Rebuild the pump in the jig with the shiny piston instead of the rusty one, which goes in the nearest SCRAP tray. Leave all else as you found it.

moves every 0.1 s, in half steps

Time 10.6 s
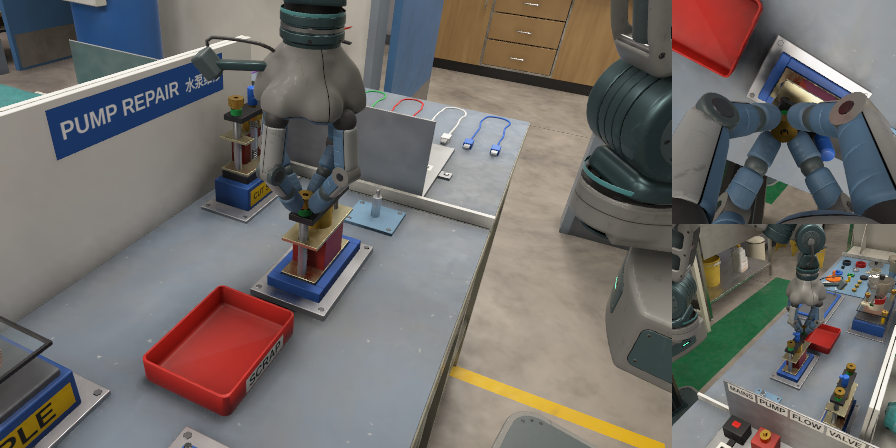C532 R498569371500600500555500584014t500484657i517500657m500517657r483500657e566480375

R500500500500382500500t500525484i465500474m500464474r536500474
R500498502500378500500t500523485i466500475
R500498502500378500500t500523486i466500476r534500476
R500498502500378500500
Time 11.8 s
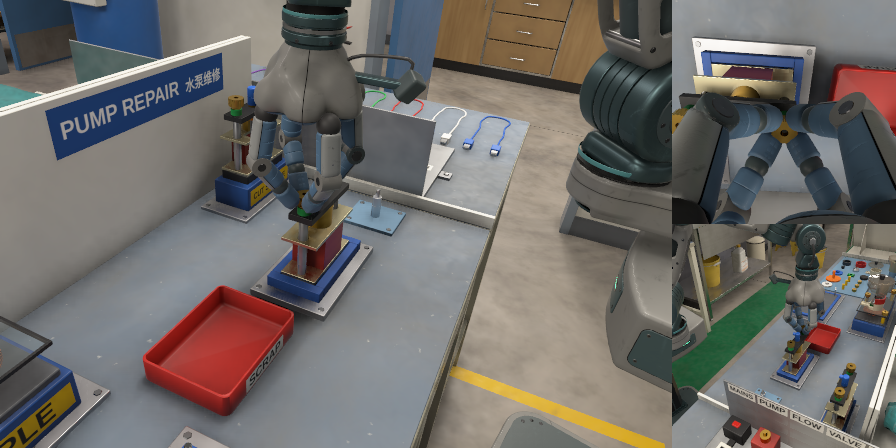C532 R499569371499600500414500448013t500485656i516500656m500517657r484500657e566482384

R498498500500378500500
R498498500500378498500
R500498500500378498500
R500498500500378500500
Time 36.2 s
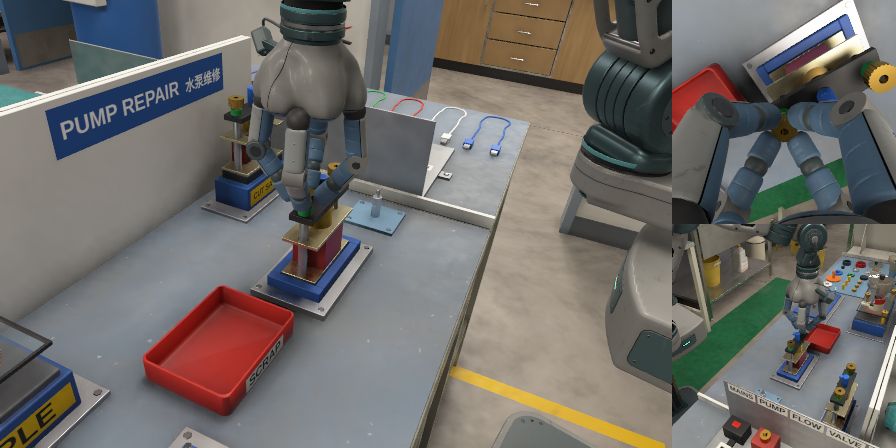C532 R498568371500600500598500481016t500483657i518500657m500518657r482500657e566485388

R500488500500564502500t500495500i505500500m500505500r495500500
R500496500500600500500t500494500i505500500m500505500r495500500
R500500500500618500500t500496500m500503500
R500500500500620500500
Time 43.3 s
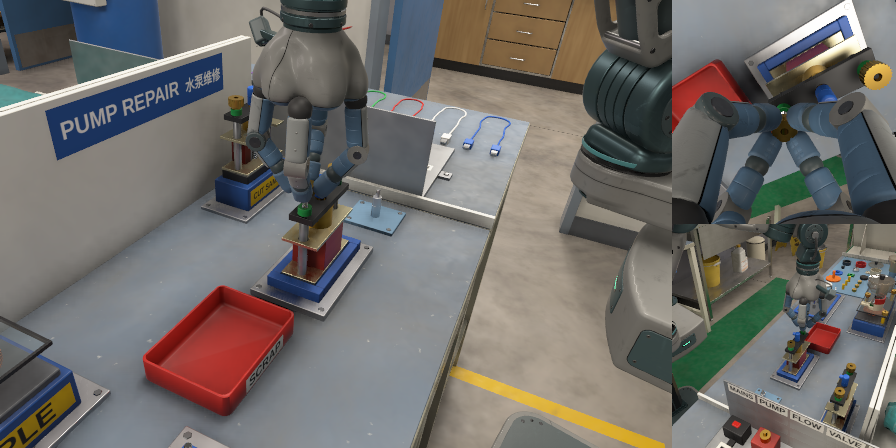C532 R499565371500600500599500484014t500484656i517500657m500517657r484500657e567484388

R544488472500558500500m499477487
R564496460500582500500m499477487
R573504456500598500500m499477487
R568524459500608500500m499477487
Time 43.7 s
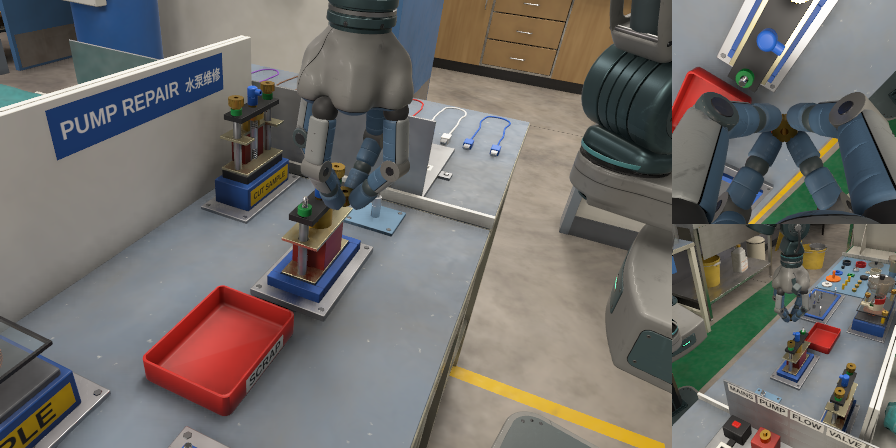C532 R511564364499600500576500435014t500484656i517500657m500517657r484500657e577480388

R559546463500610498500m499477487
R544568472500608498500m498477487
R531580483500608500500m498477487
R519582490500608500500m498477487e478510488
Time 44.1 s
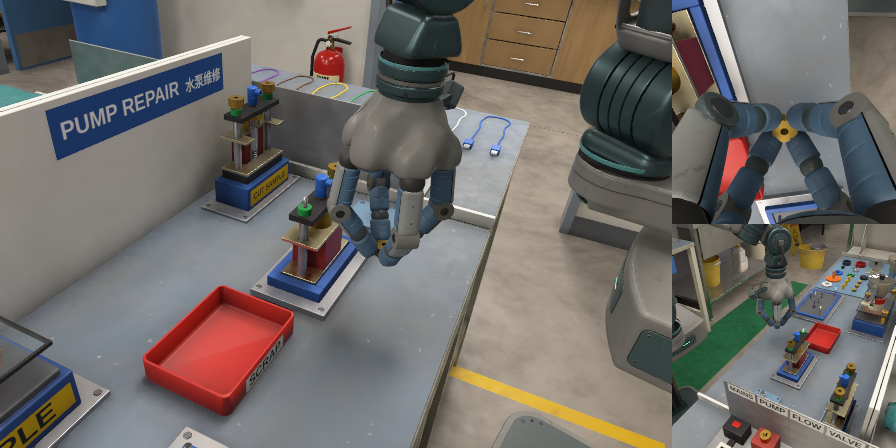C532 R521577358500600501506501400014t500484656i517500657m500517657r484500657e579479385

R510578492498608500500m498477487
R507570498498608500500m498477487
R504560499500604500500m498477487
R502548499500582500500m498477487
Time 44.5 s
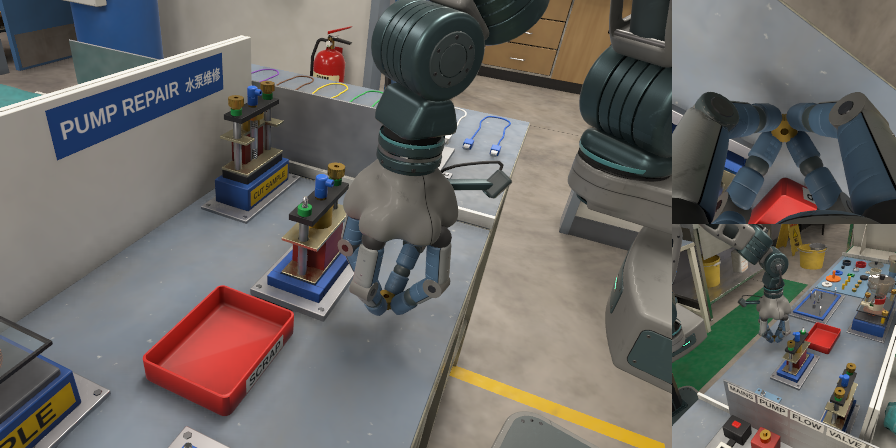C532 R522592356500600500434500425014t500484656i517500657m500517657r484500657e572481381

R500538500500554502500m498477487
R500528502500528502500m498477487
R500518500m498477487
R502510500m498477487
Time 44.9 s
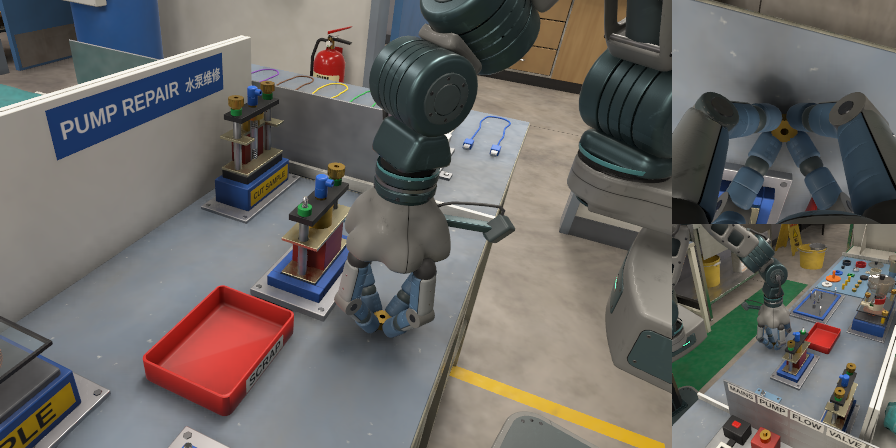C532 R522599356500600500417500444014t500484656i517500657m500517657r484500657e569483379

Rm498477487
Rm498477487
Rm498477487r521500487
Rm498477487
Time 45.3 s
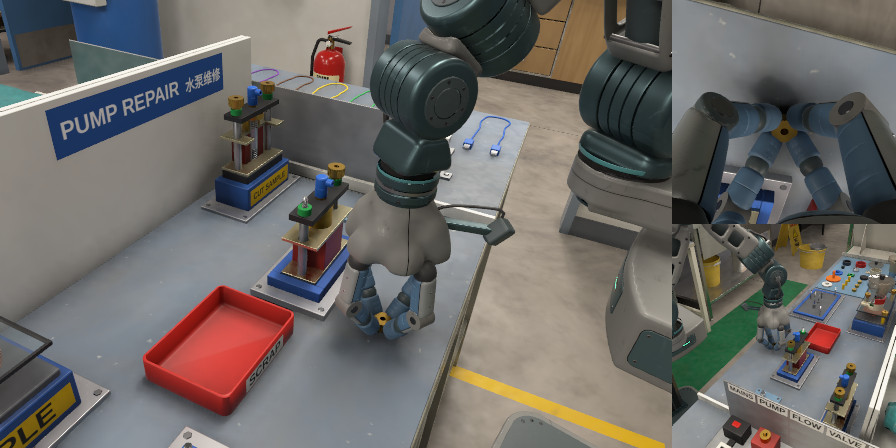C532 R522599356499600500417500444013t500484656i517500657m500517657r484500657e569483379

Rm498477486
R500502500m498477486
Rm498477486
Rm498477486
Rm498477486
Rm498477487
Rm498477487
Rt500507496i488500494m499488494r511500494
Rt500499500i501500500m500500499r501500500
Rt500498500i502500500m500502500r498500500
Rt500496500i504500500m500504500r496500500
hold
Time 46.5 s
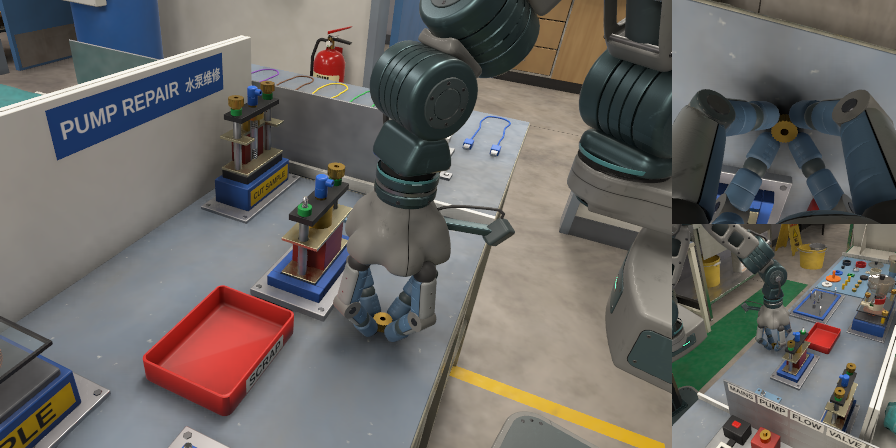C532 R522599356500600500417500444020t500480657i520500657m500520657r481500657e569483379

Rm500503500r497500500
Rt500498500i502500500r497500500
Ri502500500m500502500
Rt500498501
R500498500
R500490500r499500500
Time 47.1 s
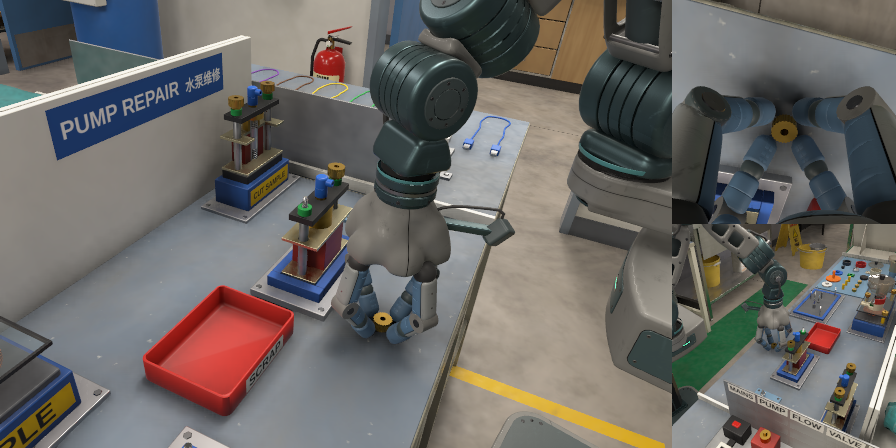C532 R522599356500600500417500444027t500477657i523500657m500523657r477500657e569483379

R500480500
R500462502500510500500
R500442502500528500500
R497426503500554500500
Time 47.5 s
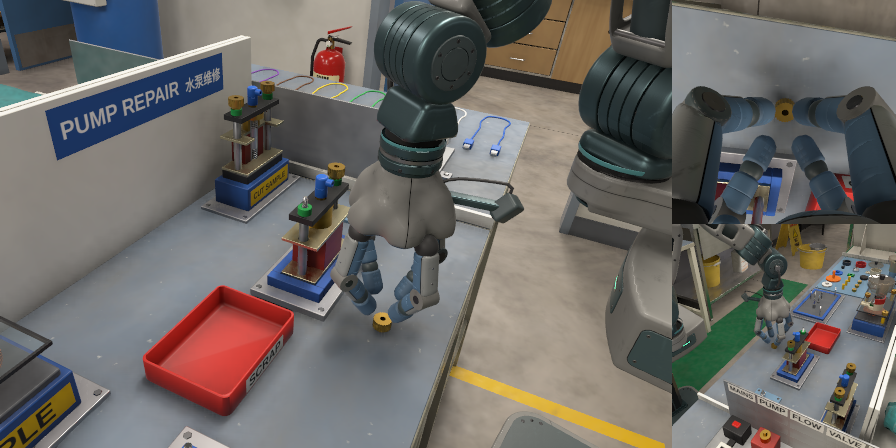C532 R522589357499600500410499456027t500477658i523500657m500523657r477500657e573481381

R497418505500582498500
R493414513500600498500
R491414520500606500500
R486418532500608500500
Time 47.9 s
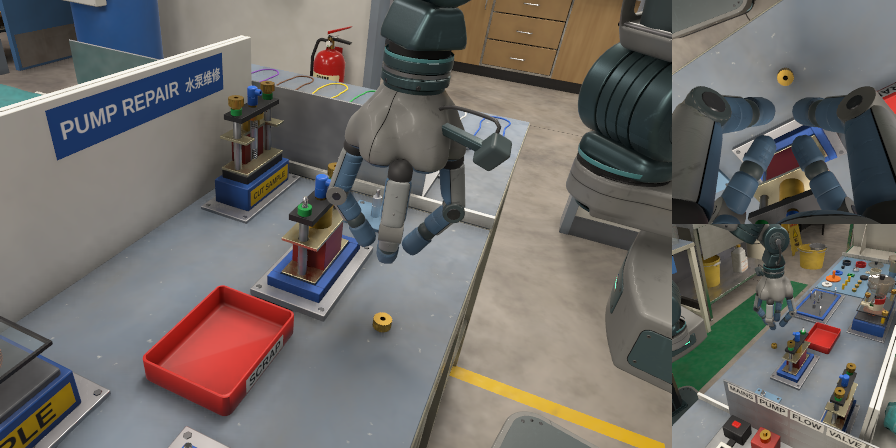C532 R521571360499600500403499526027t500477658i523500657m500523657r477500657e582477384

R481426543500608500500
R473442557500608498500
R468462570500608498500
R467482576500608500500
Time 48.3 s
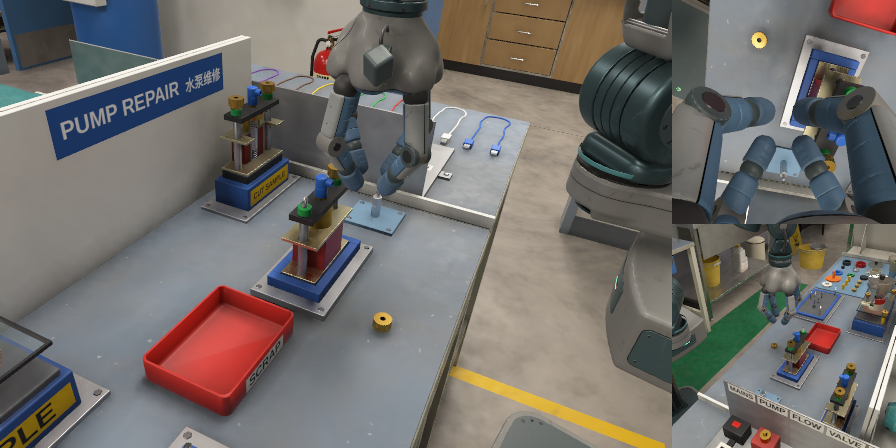C532 R515560373500600500451500587027t500477658i523500657m500523657r477500657e584477386

R467494574502608500500
R471498567502608500500
R473500557500608500500e479504509
R478502548500608500500e482504508
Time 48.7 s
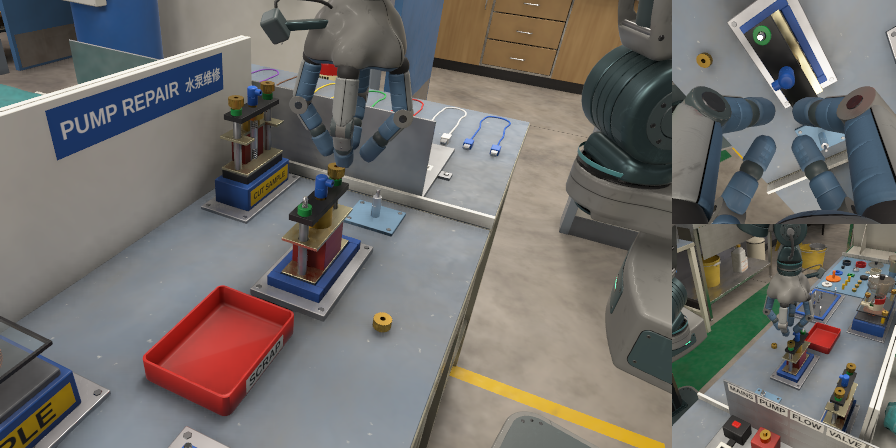C532 R509560386500600499528500596027t500477658i523500657m500523657r477500657e579477388

R484504539502608500500e485502500
R488506522502594500500
R496510509502570500500
R500510502501544502500
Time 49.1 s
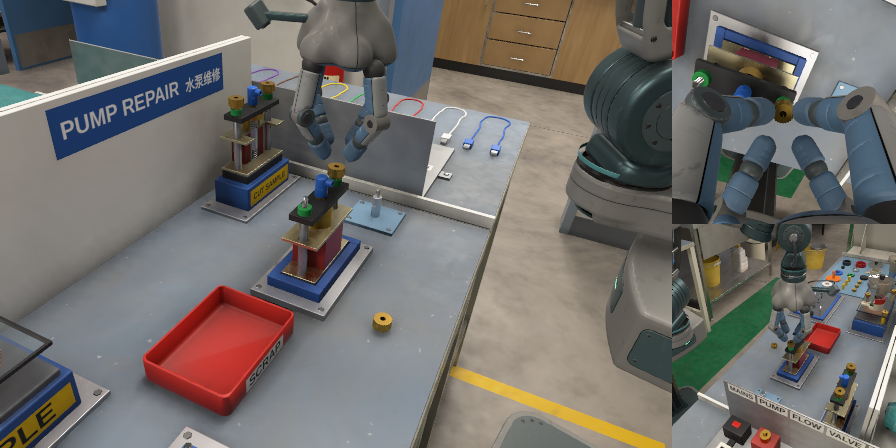C532 R507562391500600500578500562027t500477658i523500657m500523657r477500657e576478387

hold
R500500498500504500500
R500500500
hold
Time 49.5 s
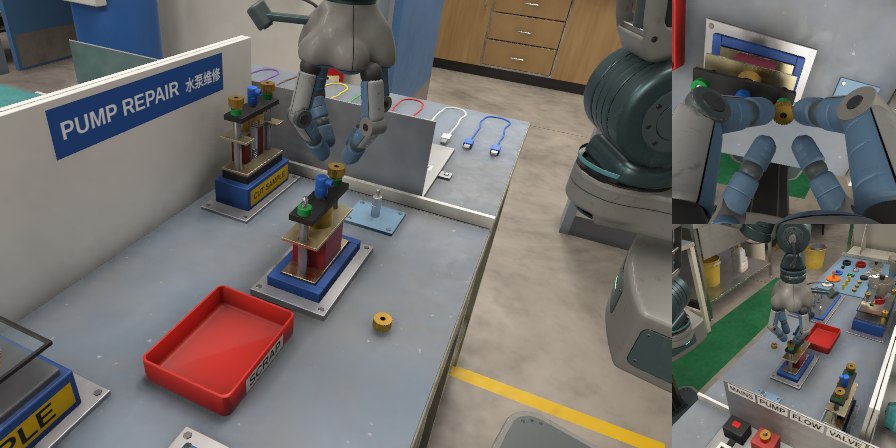C532 R507562390500600500581500558027t500477658i523500657m500523657r477500657e577478387

R500504500
R500514500
R500522500
R500526500
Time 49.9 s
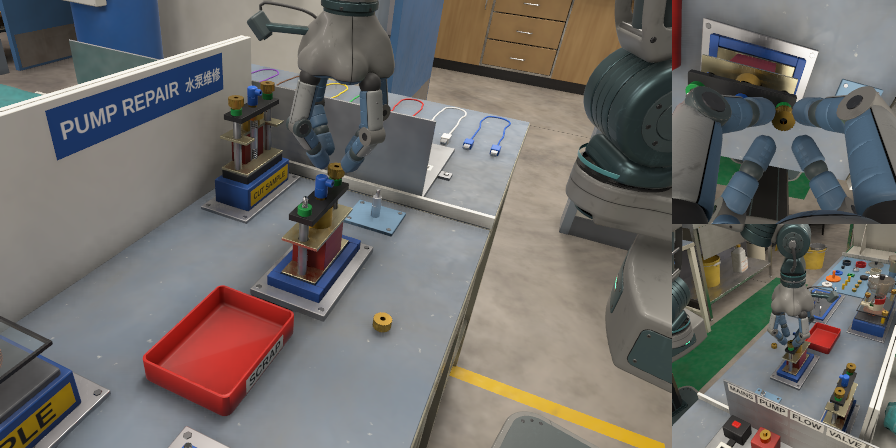C532 R507565390500600500581500559027t500477658i523500657m500523657r477500657e576478387

R500524500
R500520500
R500512500
hold
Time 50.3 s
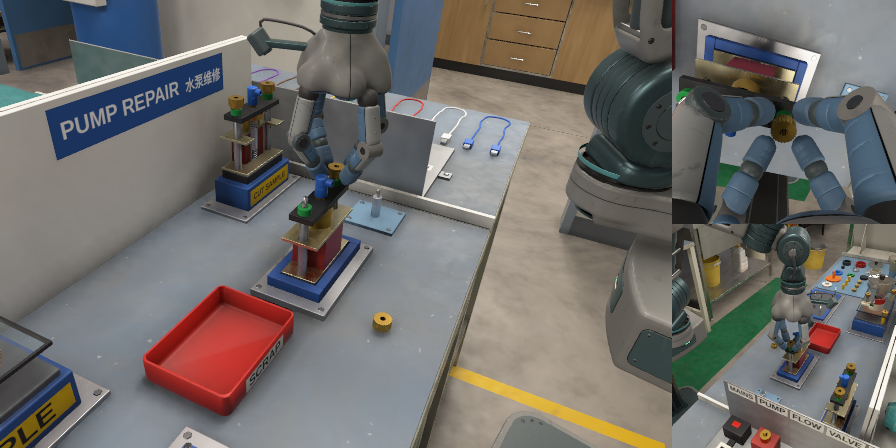C532 R507569390500600500581500559027t500477658i523500657m500523657r477500657e574478387

hold
hold
Rt500505500i495500500m500496500r504500500
R500500500500498500500
R500500500500496500500t500505500i495500500r504500500
